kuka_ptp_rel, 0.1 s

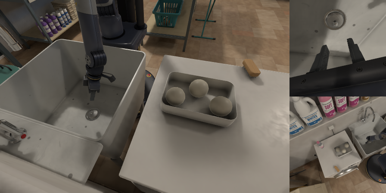R joints -19 53 99 -50 30 116, 496 64 175, 24 -32 -92, 80 60 0, 42. Torso joints 440. Camera 829 489 732, -57 -22 -79, -31 95 -4

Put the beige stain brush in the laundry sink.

PTP_REL {A1 -0.93, A2 -3.28, A3 0.40, A4 5.55, A5 1.98, A6 -3.91}
